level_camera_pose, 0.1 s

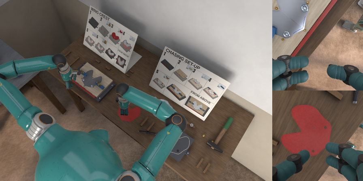R -84 1155 489, -1 100 0, -8 0 -100, 24, tips 0 -21 146, 12 20 147, -12 20 146. L -411 1126 652, 0 100 1, -6 1 -100, 24, tips 0 21 129, 12 -20 131, -12 -20 131. Base. Camera 1266, -2 88 47, 100 2 0
R479789372499600500492500400024t500500500i500500500m500500500 L397782413500600501494501400024t500500500i500500500m500500500 B500500500

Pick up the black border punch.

L397782413500600501494501400025 B496468484
